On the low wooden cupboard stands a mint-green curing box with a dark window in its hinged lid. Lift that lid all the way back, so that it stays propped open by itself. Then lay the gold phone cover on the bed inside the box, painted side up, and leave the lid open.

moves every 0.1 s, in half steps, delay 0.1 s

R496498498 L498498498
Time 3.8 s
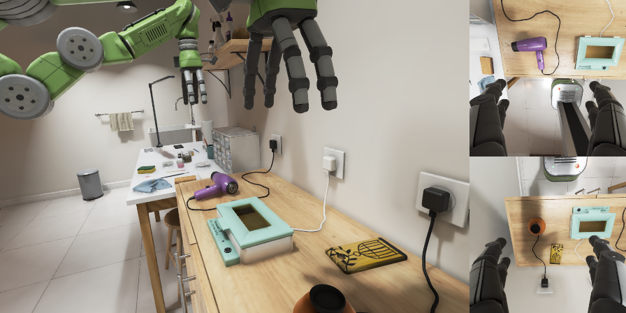C514 R515503333500600500468500595126t518426647i518574647m482574647r482426647e446466308 L466500446500600500533500405126t518574647i518426647m482426647r482574647e403465409

R496502498 L498502498
R498510498e506512503 L496508498e504512502
R498520500e506522503 L496518498e504522502
R498530500e504530502 L498530500e504532502
R498538498e504538500 L498538500e504540502
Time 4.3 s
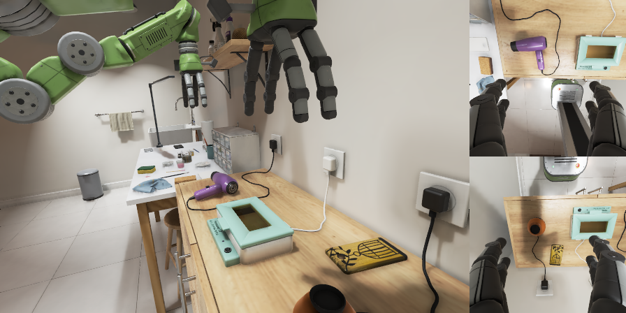C514 R515506333500600500468500595126t518426647i518574647m482574647r482426647e446468308 L466504446500600500532500405126t518574647i518426647m482426647r482574647e403467409

R496546498e504548500 L498546498e504548500
R496550500e504552500 L498552498e504552500
R496548500e504550502 L496548498e504548500
R498542498e504544500 L496542498e504544502
R498538498e504542500 L498538498e504542502
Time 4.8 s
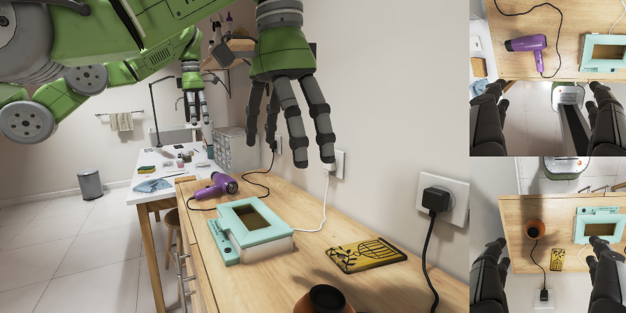C514 R515519333500600500468500595126t518426647i518574647m482574647r482426647e446481308 L466517446500600500532500405126t518574647i518426647m482426647r482574647e403480409

R496538498e504542500 L498540500e504542502
R496542498e504544500 L498540500e504542502
R498542500e504544500 L496540498e504544502
R498542500e504544502 L496542498e504544500
R498538498e504540500 L498538498e504542500
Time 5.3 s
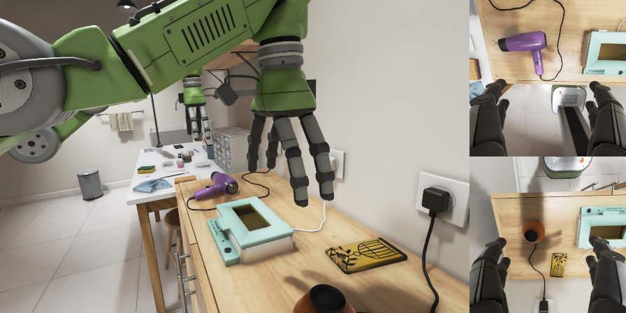C514 R515531333500600500468500595126t518426647i518574647m482574647r482426647e446493308 L466529446500600500533500405126t518574647i518426647m482426647r482574647e403492409

R496538498e504540500 L498538498e504540502
R496536498e504538500 L498536498e504538502
R498534500e504536502 L498534500e504536502
R498534500e504536502 L498534500e504538502
R498536500e504538500 L496536498e504540500
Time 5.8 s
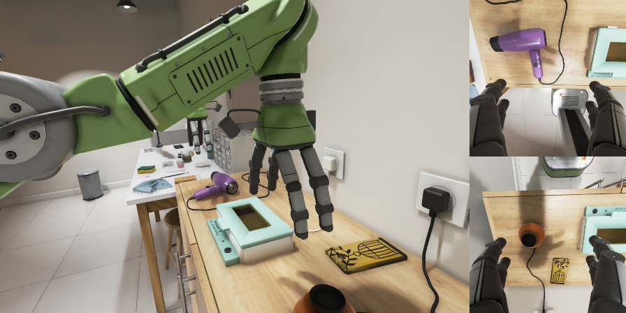C514 R515541333500600500468500595126t518426647i518574647m482574647r482426647e446503308 L466539446500600500532500405126t518574647i518426647m482426647r482574647e403503409

R498536498e504538500 L496536498e504538500
R498532498e504536500 L498532498e504534502
R496532498e504536500 L498532498e504534502
R496534498e502536500 L498532498e504536502
R498534498e504536500 L498532500e504536502
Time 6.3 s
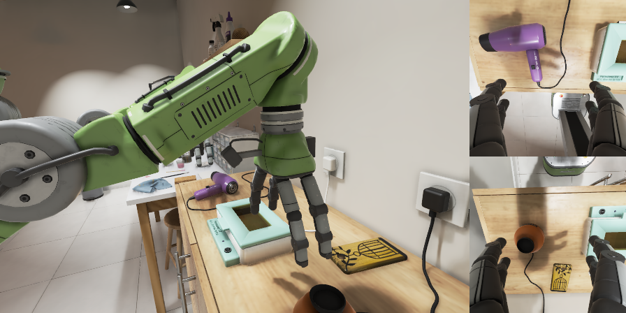C514 R515551332500600500468500595126t518426647i518574647m482574647r482426647e446513308 L466549446500600500532500405126t518574647i518426647m482426647r482574647e403513409

R498530500e504532502 L498530500e504534502
R498520500e504526502 L498522500e504526502
R496510500e504516502 L498510498e504516502
Re502506500 L496502498e502506500
R498500498e504502502 Le504502502
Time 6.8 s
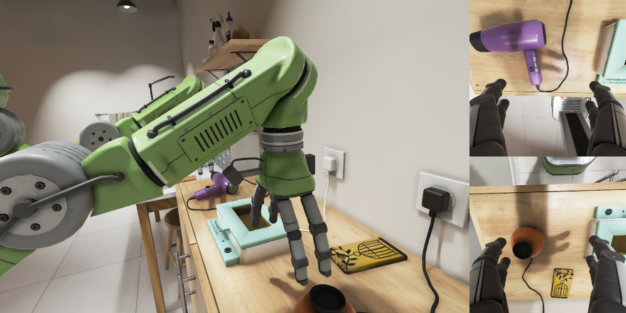C514 R515557333500600500468500595126t518426647i518574647m482574647r482426647e446521309 L466555446500600500532500405126t518574647i518426647m482426647r482574647e403520410

Re504500500
Re504502502 Le504502502
hold
R504502502500500496500t500505500i500495500m500495500r500505500
R515504510503502490500t500510500i500490500m500490500r500510500
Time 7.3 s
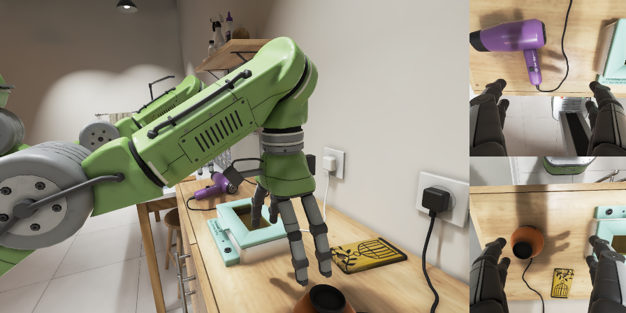C514 R515558333500600500468500595126t518426647i518574647m482574647r482426647e446521309 L466555446500600500532500405126t518574647i518426647m482426647r482574647e403520410

R530510520506504485500t500512500i500489500m500489500r500511500
R545514529507504477500t500510500i500489500m500489500r500511500
R554518537507504471500t500507500i500489500m500489500r500511500e510546515
R560520541510504467500t500505500i500496500m500496500r500504500
R565518544510504465500t500505500i500496500m500496500r500504500
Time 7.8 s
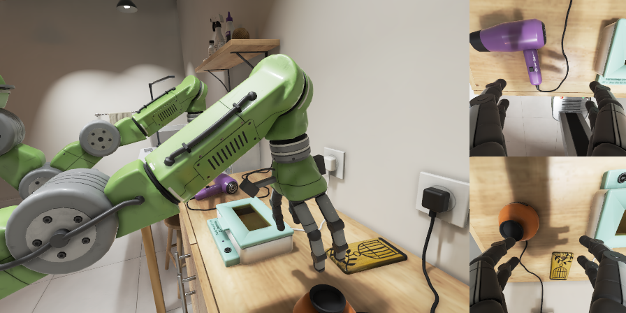C514 R528562340519598505471501596099t518442647i518557647m482557647r482443647e449530311 L466555446500600500532500405126t518574647i518426647m482426647r482574647e403520410

R567518544510506465500t500502500i500495500m500495500r500505500
R571522547510506465500t500516501i500467498m500467498r500533498
R575524549510504465500t500499500i500498500m500498500r500502500
R571522547510504467500t500506500i500493500m500493500r500507500
R563518544510504469500t500494499i500515500m500515500r500485500
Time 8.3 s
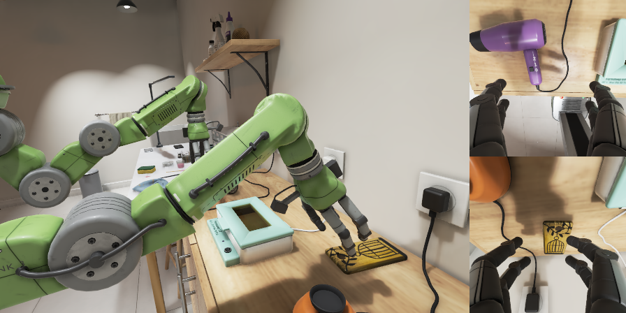C514 R548568353548587511476501597075t518450648i518541647m482541647r482459647e452541317 L466555446500600500532500405126t518574647i518426647m482426647r482574647e403520409

R552516536509504473500r500491499
R539512525506504481500i500509499m500509499
R524506515504502486500i500504499m500504499
R509502507
Rr500499500
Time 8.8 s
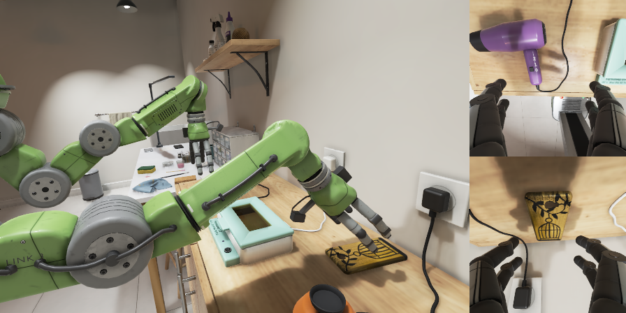C514 R560571361562577514479500598090t518447647i518553647m482553647r482448647e454544320 L466555446500600500532500405126t518574647i518426647m482426647r482574647e403520409

hold
hold
R498498498
hold
R496496496
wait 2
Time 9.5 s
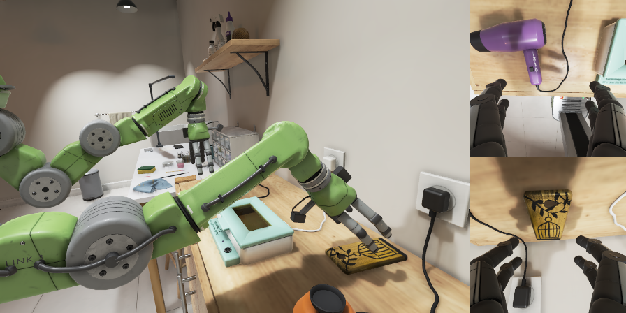C514 R560571361563576514479500598090t518447647i518553647m482553647r482447647e453544320 L466555446500600500532500405126t518574647i518426647m482426647r482574647e403520410

hold
R512514501
R526528505
R536538506
R539542507
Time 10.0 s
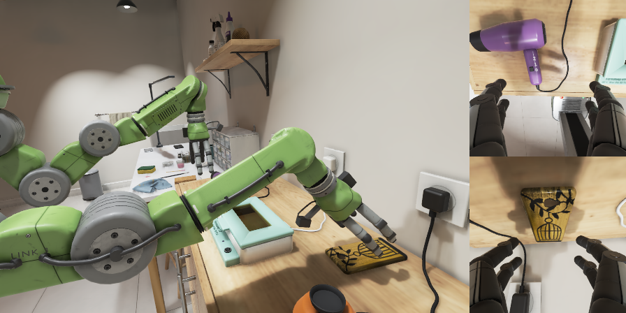C514 R564575362563577514479500598090t518447647i518553647m482553647r482447647e455542321 L466555446500600500532500405126t518574647i518426647m482426647r482574647e403520409

R530542506
R520536504
R510528501
R504520498
R500514496
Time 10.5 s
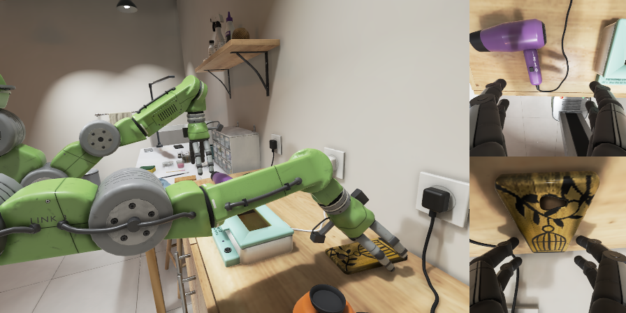C514 R571585364563577514479500598090t518447647i518553646m482553647r482447647e461534322 L466555446500600500532500405126t518574647i518426647m482426647r482574647e403520409

R496508496
hold
Rt500503500i500496501m500497500r500503500
Rt500505500i500494501m500495500r500505500
Rm500495500
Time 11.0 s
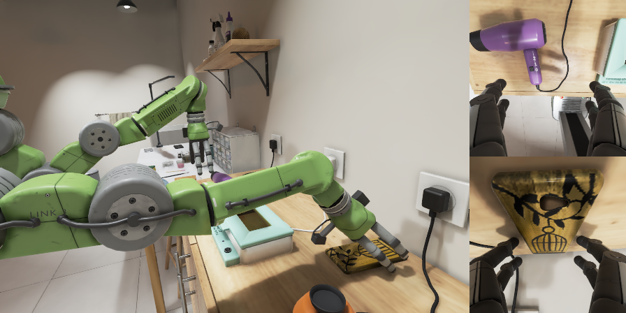C514 R571586364563576514478500598090t518447647i518553646m482552646r482448647e462533322 L465555446500600500532500405126t518574647i518426647m482426647r482574647e403520410

Rt500504500i500494500m500495500r500505500
Rm500495500r500505500
Rt500503500
Rt500503500i500494500
Rt500504500
Rt500504500i500494501
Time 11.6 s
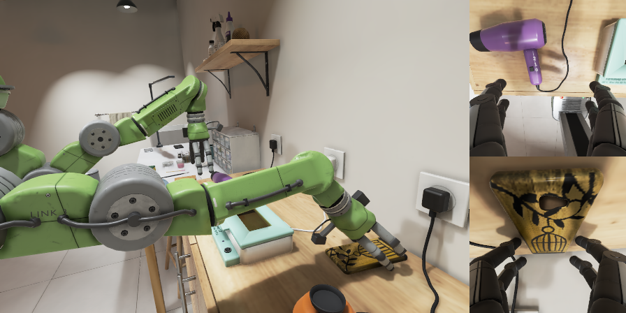C514 R571586364563576514479499598083t518451647i518551646m482545646r482455647e462533322 L466555446500600500532500405126t518574647i518426647m482426647r482574647e403520410

Rt501501500i500496501m500497500r500502500
Rt501504500i500490501m500492500r500508500
Rt500507500i500486500m500488499r500512499
R493508495t500508500i500486500
R483508492t500508500i500487500m500492499r500508499
R471508487498498502500t500502500i500496501m500502501r500498501
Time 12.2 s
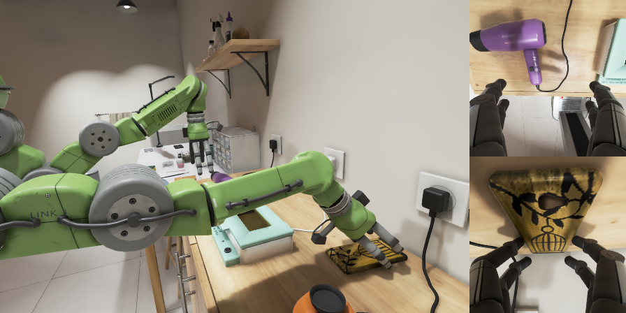C514 R571585364563576514479499598073t518456647i518546646m482534646r482465646e461533322 L466555446500600500532500405126t518574647i518426647m482426647r482574647e403520410

R454508480498496502500i500497500m500504501r500496501
R441508475498494500500
R429508471498492500500
R423508471498492502500
R421508471498492502500
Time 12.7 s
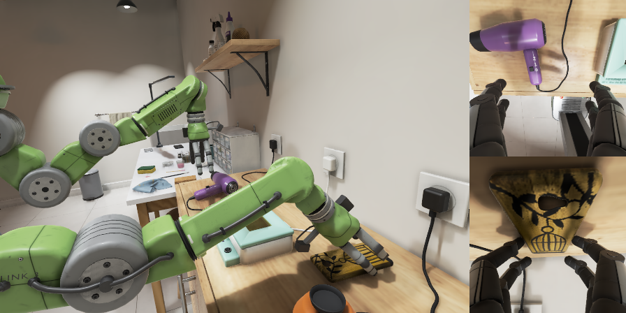C514 R559585359563576517475499597074t518456647i518546646m482536647r482464647e450552317 L466555446500600500532500405126t518574647i518426647m482426647r482574647e403520410

R425508471498492502500
R434508476498492502500
R448508482498494502500t500501500i500497500
R463508486i500499500
R475508491t500499500i500501500
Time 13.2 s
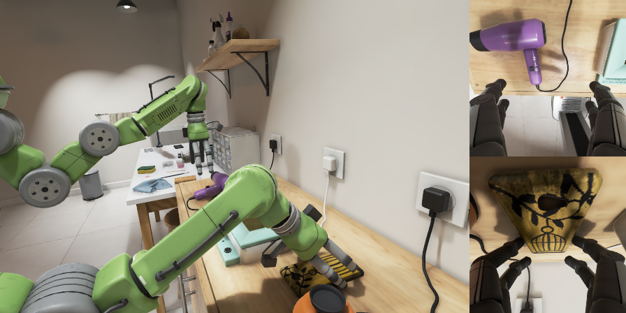C514 R542585353562576521469499595074t518456647i518546646m482536647r482463647e437566310 L465555446500600500532500405126t518574647i518426647m482426647r482574647e403520410

R483508494i500501500m500502500r500498500
R488506497t500498500i500502500m500503500r500497500
Rt500497500i500503500m500504500r500496500
Rt500493500i500507500m500508500r500492500
Rt500488500i500512501m500514500r500486500
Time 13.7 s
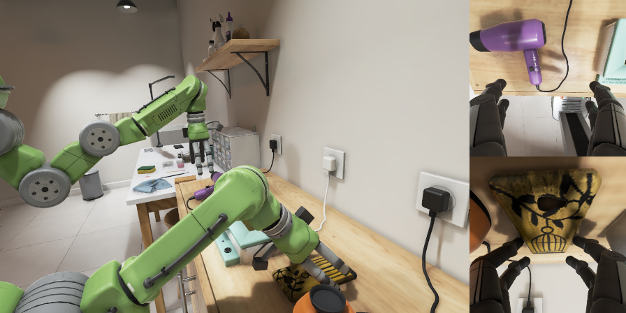C514 R538586352562576521468499595077t518454647i518547646m482539647r482461647e434567309 L466555446500600500532500405126t518574647i518426647m482426647r482574647e403520410

Rt501492500i500514501
Rt501498500i500514500
Rt500503500i500510499
R494490499496498500500t500503500i500507499
R490466499494494497500m500501500
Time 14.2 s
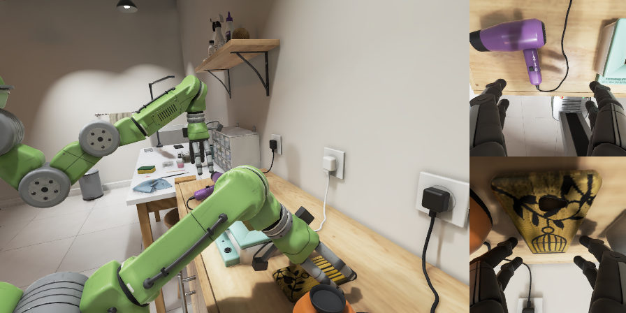C514 R538586352561576521468499595099t518445647i518560647m482552647r482448647e435567309 L466555446500600500532500405126t518574647i518426647m482426647r482574647e403520410

R486434496493492495500i500497500
R481410494491490495500i500492500
R472412501485486490500i500491500
R462430512479482487500i500493500
R455454519476478485500
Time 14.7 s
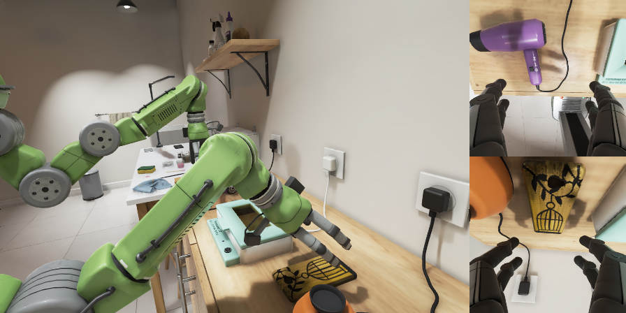C514 R534569351564575520460510591093t518447647i518557646m482553647r482448647e435563311 L466555446500600500532500405126t518574647i518426647m482426647r482574647e403520410

R451474524476476485500
R451482526476476485500 L498500496502502496500
R451484524476476485500 L499502490505504493500
R451488524476476485500 L500502484508506487500
R449490524476476485500 L500502480508508483500
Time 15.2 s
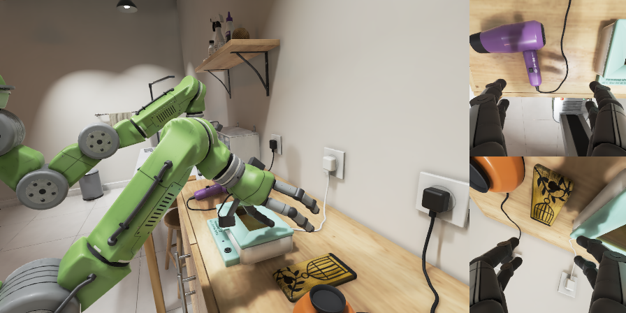C514 R521560358570569518445536575090t518447647i518553646m482553647r482448647e426564313 L466556445503600502531501405126t518574647i518426647m482426647r482574647e402523409

R447490524476476485500 L501506478510510481500
R447492524476476485500 L501508476511510479500
R447496524476476485500 L499508472511510479500
R445500524476476485500 L502508468513512477500
R443502523476476485500 L503512456513512479500
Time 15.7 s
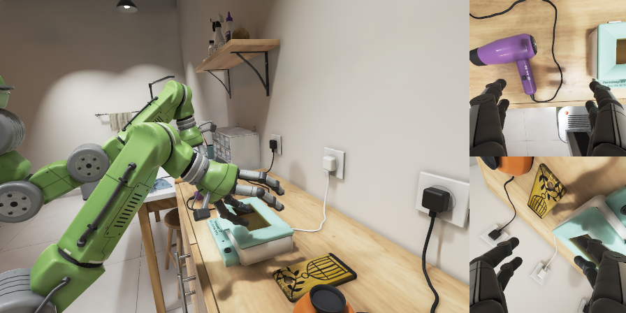C514 R507558365575563519437560550090t518447647i518553646m482553647r482448647e416568313 L467558440521597510523505403126t518574647i518426647m482426647r482574647e396537403

R441504523476476483500 L503516444510512481500
R441506523476476483500 L506520434505510493500
R439506523476476485500 L508528428500508504500
R441508523476476485500 L512538433497504512500
R443510523476476485500 L511550443496502516500
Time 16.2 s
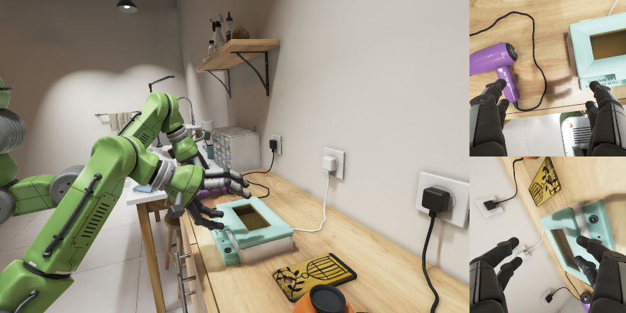C514 R491559372580556523440578519090t518447647i518553646m482553647r482447647e404572310 L469563424533593514514510402126t518574647i518426647m482426647r482574647e390550394

R453520525478478485500 L509552459494500515500
R469534525479480487500 L507550471494500513500
R487540523485482490500 L507540479495500511500
R500538518489488493500 L504528484497500508500
R503524510495494495500 L501516490
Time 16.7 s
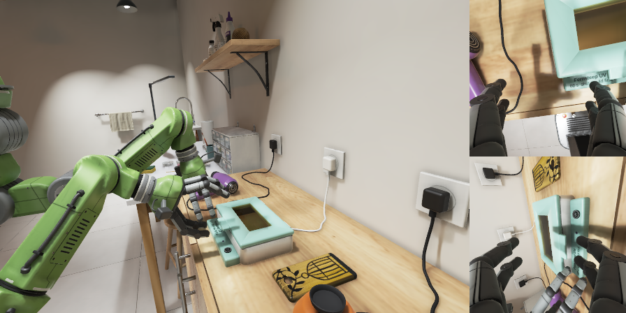C514 R481566379581551529450586491090t518447647i518553646m482553647r482447647e398576305 L471576414520598510512508401126t518574647i518426647m482426647r482574647e392550391

R500508504
R498500500500498500500 L498498500
L498498500500500500500
hold
hold
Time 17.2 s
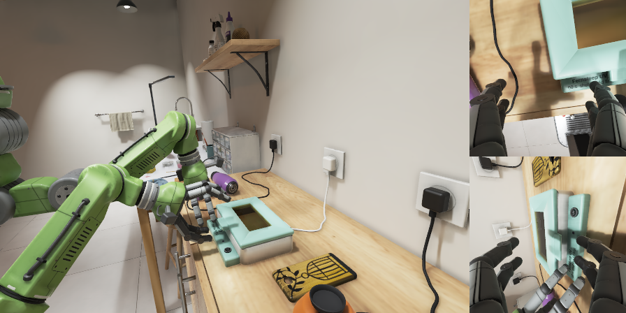C514 R482569380581550530452587487090t518447647i518553646m482553647r482447647e397577304 L472579413518598510512507401126t518574647i518426647m482426647r482574647e393551391

hold
hold
L498496498
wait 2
R519504506 L500512498
R541508515 L500526498
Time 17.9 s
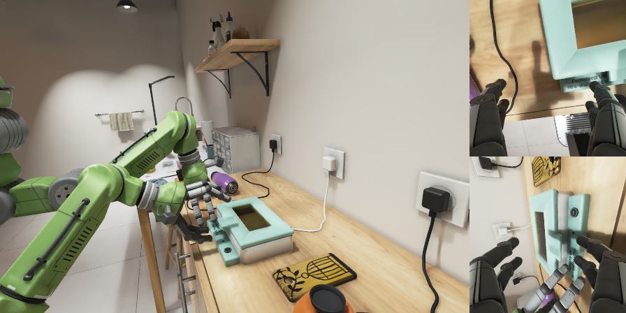C514 R482570381581550530452587487090t518447647i518553646m482553647r482447647e397577304 L472579413518598510512507401126t518574647i518426647m482426647r482574647e393551390

R544506517 L500530500
R535502512 L500526500
R519500506 L498526498
R506498501 L496532498
R500492498 L498532496t500497501
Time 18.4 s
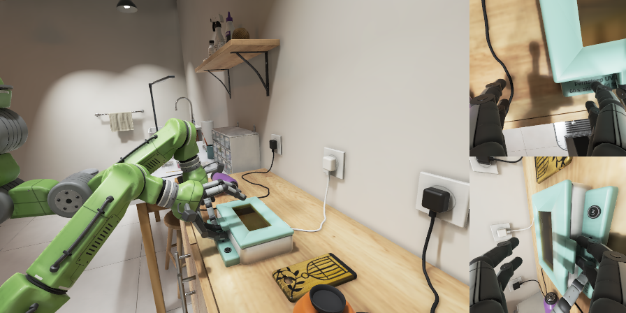C514 R491571384581550530452587487090t518447647i518553646m482553647r482447647e402576309 L472584413521598507512505401126t519577645i518426647m482426647r482574647e392554391

R500482498 L498528496
R502474498 Lt499494503
R504468498 Lt499493503
R502458498m500496500 Lt499492504
R500452500i500493501m500491501 Lt499490504
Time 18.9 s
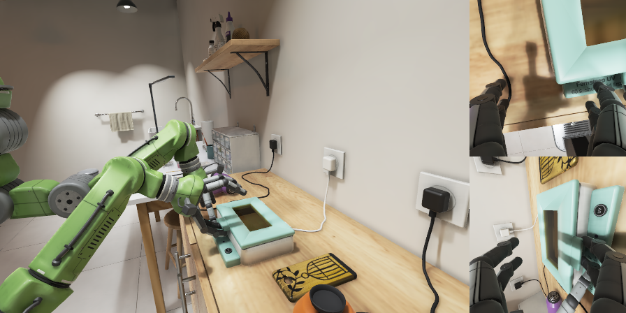C514 R492566384582549530452587487094t518447647i518558646m482559646r482448647e403575310 L473584413522598505512502401126t519579644i518426647m482426647r482574647e391554391

R500480500 L496522496511500507500t499489504
R502496498 Lt499489504
Rm500497500 Lt499489504
Ri500500501m500497500 Lt499488505
Ri500501500m500497500
Ri500501500 Lt498487505
R502500500i500500499 Lt498486505
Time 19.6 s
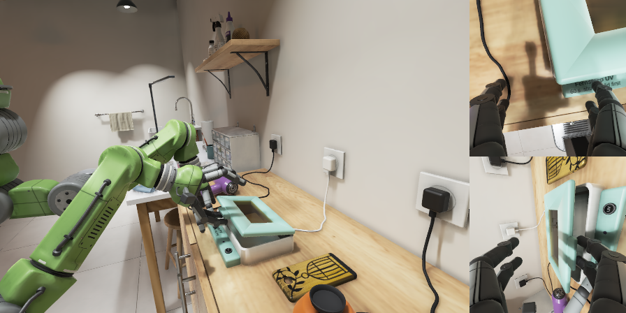C514 R491561384581550530452587487090t518447647i518553647m482553646r482447647e405573312 L472584412522598504512502401126t519577646i518426647m482426647r482574647e391554391

R504500500
Lt498485505
hold
Lt498485505
Lt499484504
R502494500 L494510501
R504482500 L494484503e511494495
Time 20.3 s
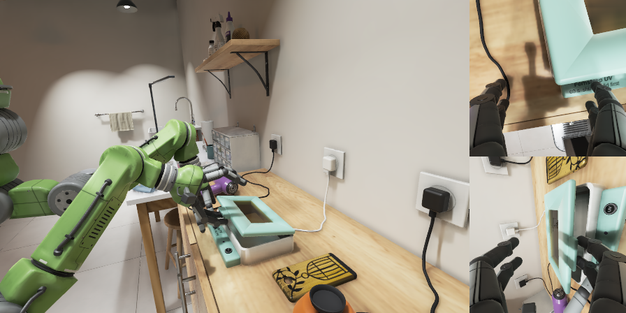C514 R492561384581550530452587487090t518447647i518553646m482553646r482447647e405573313 L473584412521598504512502401126t519576646i518426647m482426647r482574647e391554391

R506468501 L490456517t498485504
R508458503 L484432536t499494502
R510452503 L481426556t501509498
R515446506 L490436571t501512497
R529444509 L503452577t501511497
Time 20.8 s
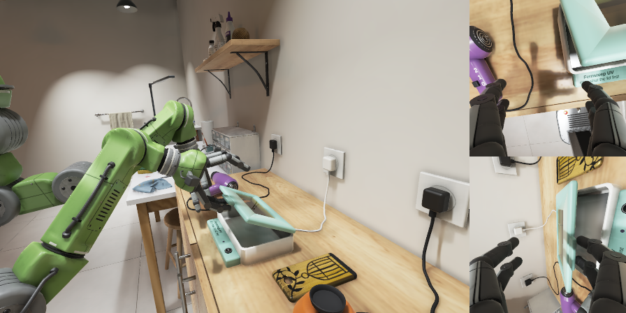C514 R495551385581550530452587487090t518447647i518553646m482553646r482447647e408569317 L469570422519598509512507401124t518566649i518426647m482426647r482574647e393547394

R543440513i500500501m500498501 L515466574
R554440516 L519478561
R564442520 L515484542
R572450521 L507490525
R576460523m500498500 L501494508
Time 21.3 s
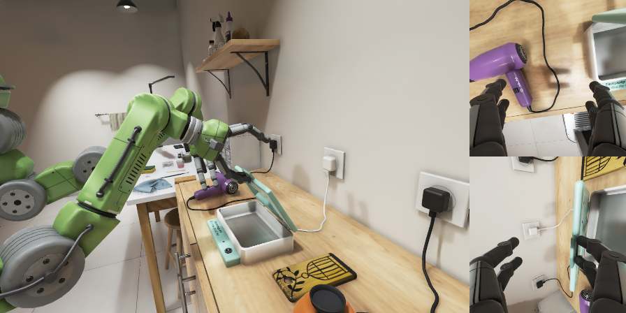C514 R509536390581550530451586486090t518447647i518553647m482553647r482447647e419557326 L473563439518598509512507401126t518574647i518426647m482426647r482574647e400538403

R576472523
R572484523
R562496519
R551504514
R537506510 L498498498
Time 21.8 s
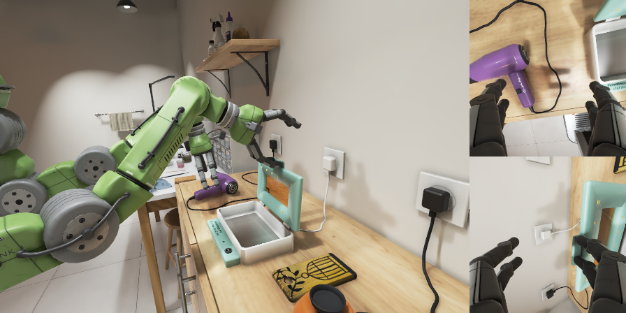C514 R529531397581550529451586486090t518447647i518553647m482552647r482447647e433544334 L473563439518598509512507401126t518574647i518426647m482426647r482574647e401538404

R523506507
R514502504
Rm500500499
R500500498
hold
Rm500501500
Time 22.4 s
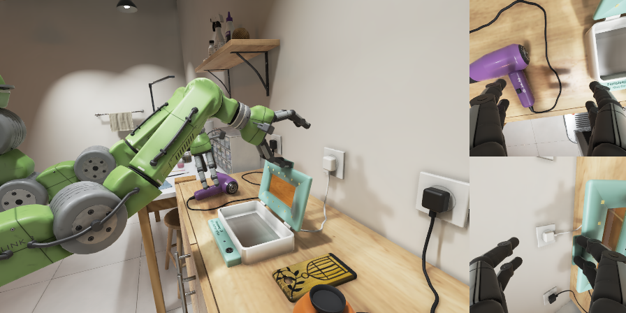C514 R534532399581550530452586487090t518447647i518553647m482552646r482447647e436542335 L473563439518598509512507401126t518574647i518426647m482426647r482574647e401538404

R489500489500500502500t500494500i500506500m500507501r500494500
R473498475499500506500t500489500i500513499m500512500r500488500
R467500454497500512500t500484500i500516499m500516500r500484500
R474510430491500521500t500485500i500516500m500516500r500484500
R488522418488500531500t500490500i500510500
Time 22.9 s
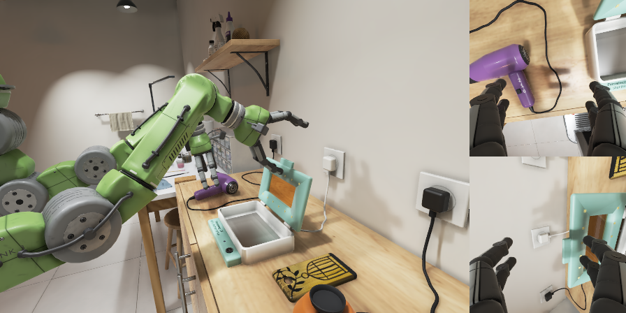C514 R529533392578556529446583485117t518434647i518567647m482566647r482434647e435544332 L473563439518598509512507401126t518574647i518426647m482426647r482574647e401538404

R500530415486500535500
R508534414486500537500m500501500r500499500
R512534417486500537500
R510534419488500537500
R509534421488500537500
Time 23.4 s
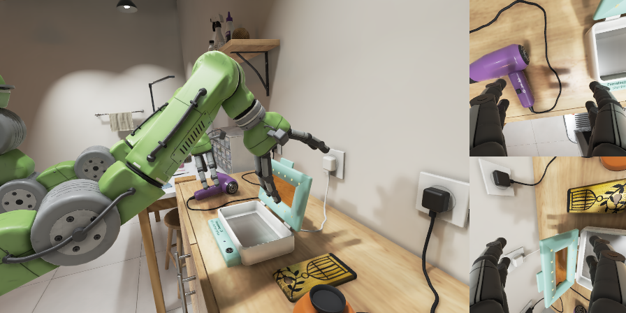C514 R530542369555581520423559476126t518426647i518574647m482574647r482426647e441537323 L474563439518598509512507401126t518574647i518426647m482426647r482574647e401538404

R509542425486498537500
R510552435486498537500
R512562449486500535500
R512576465486500535500
R511586479488500533500
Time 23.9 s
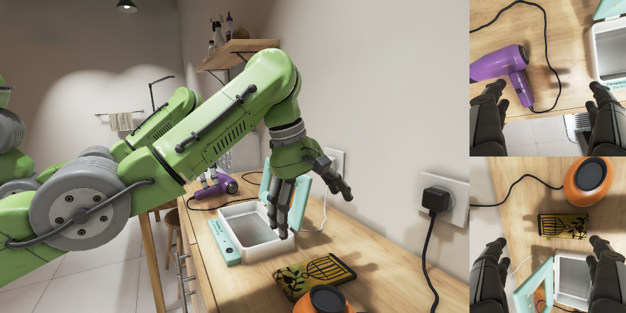C514 R532557352524597509408526469126t518426647i518574647m482574647r482426647e451528317 L473563439518598509512507401126t518574647i518426647m482426647r482574647e401538404

R509586493489500529500
R508576501491500523500
R506556503494500515500
R502532500497500510500
R498510500
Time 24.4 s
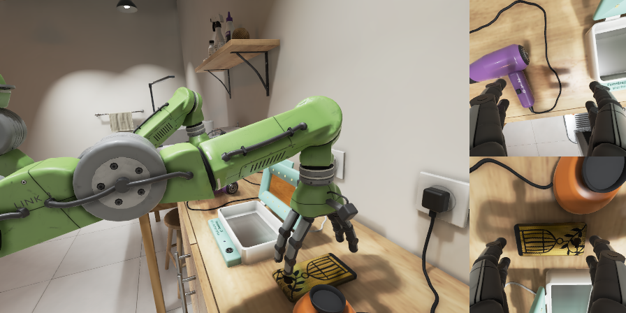C514 R534578350500600500405500468126t518426647i518574647m482574647r482426647e462521320 L474563439518598509512507401126t518574647i518426647m482426647r482574647e401538403

hold
hold
hold
hold
R492498499
hold
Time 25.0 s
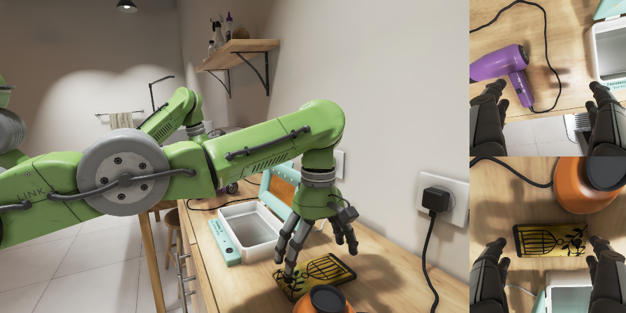C514 R534578351500600500405500468126t518426647i518574647m482574647r482426647e463519320 L473563439518598509512507401126t518574647i518426647m482426647r482574647e401538403

R494498497
hold
hold
hold
Rt500496498i500503498m500504498r500496498
Rt500488493i500512494m500512494r500488494
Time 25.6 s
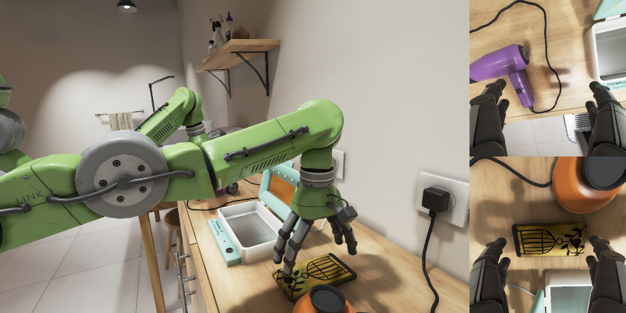C514 R534578351500600500405500468126t518426647i518574647m482574647r482426647e462520320 L474563439518598509512507401126t518574647i518426647m482426647r482574647e401538404

Rt500479486i500521487m500522487r500478487
Rt500478483i500524484m500524484r500476484
Rt500484487i500518487m500518487r500482487
hold
Rt500497497
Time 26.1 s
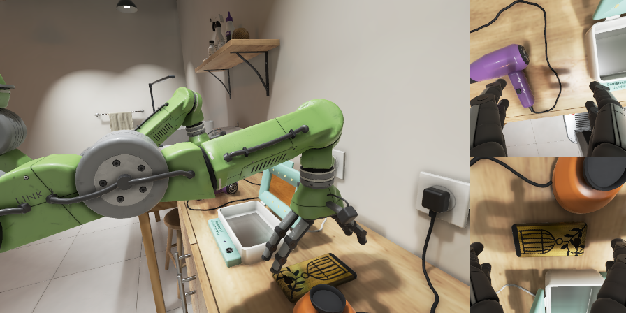C514 R534578351500600500405500468126t518401629i518600631m482600631r482400631e462520320 L473563439518598509512507401126t518574647i518426647m482426647r482574647e401538404

hold
R494500497t500501500i500498501m500498501r500501500
R493514495500498500500t500505504i500494504m500494504r500505503
R489532493500496500500r500505503
R491542493t500505505i500495503m500495503r500506503
R493542495t500501501i500498502m500498502r500502502
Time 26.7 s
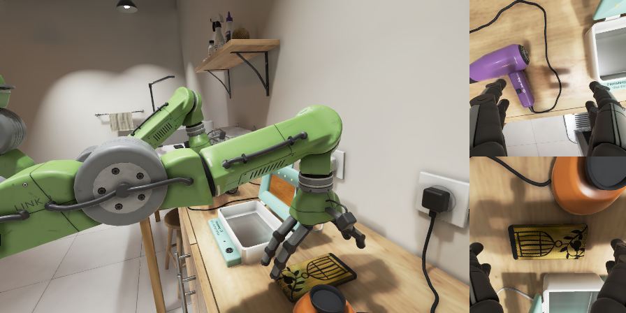C514 R533582350500600500406500466126t518403630i518597632m482597632r482403632e462523320 L473563439518598509512507401126t518574647i518426647m482426647r482574647e401538404

R494538497t500504503i500493505m500493505r500507505
R496528500t500502501i500500499m500499500r500501501
R496516500t500505504i500495503m500495503r500507504
Rt500508505i500491505m500491505r500511506
R496498498t500499500i500501499m500502499r500498498
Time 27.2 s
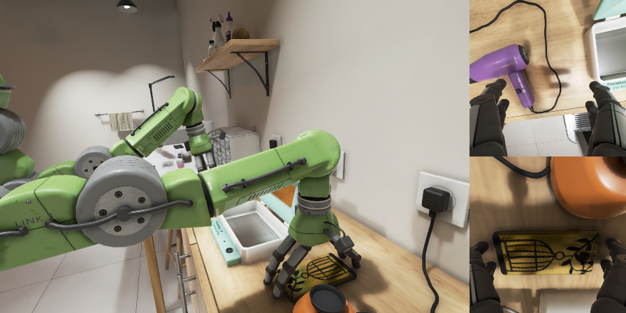C514 R532591350500600500406500466126t518407634i518592635m482592635r482408636e461529319 L474563439518598509512507401126t518574647i518426647m482426647r482574647e401538404

Rt500500501i500498501m500497501r500502501
Rt500504504i500495504m500494504r500504503
Rt500511508i500495504m500493505r500505504
Rt500507505i500494504m500495504r500505504
Rt500506504i500493504m500494504r500506504
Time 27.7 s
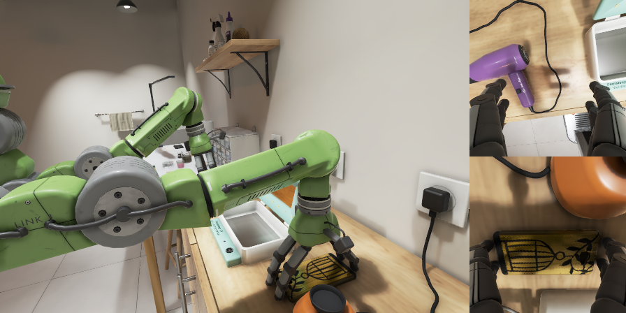C514 R532591350500600500406500466126t518413639i518587639m482587639r482413639e461529319 L473563439518598509512507401126t518574647i518426647m482426647r482574647e401538404

R496504498500498500500t500505502i500492504m500493503r500507503
Rt500509504i500485507m500486506r500513506
Rt500513505i500479508m500480508r500519507
R496504498
R492492497500502500500m500481507
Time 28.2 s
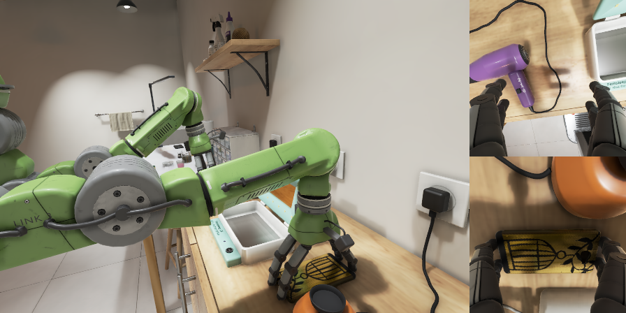C514 R532590350500600500406500465126t518417642i518584641m482583641r482417641e461529319 L473563439518598509512507401126t518574647i518426647m482426647r482574647e401538404

R487472494500504500500
R481442494500508500500
R474420495500514500500
R470432502500524500500
R469458510500532502500
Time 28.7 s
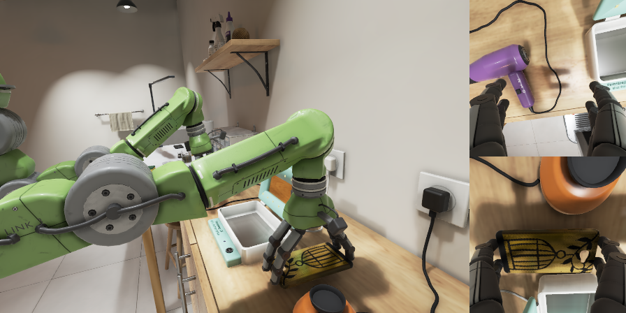C514 R529579349501600500404501472126t518418642i518583641m482583642r482417642e458527318 L474563439518598509512507401126t518574647i518426647m482426647r482574647e401538404

R474478517500538502500
R476488519500540502500
R476494519500538500500
R476494519500538500500
R476492519500538500500
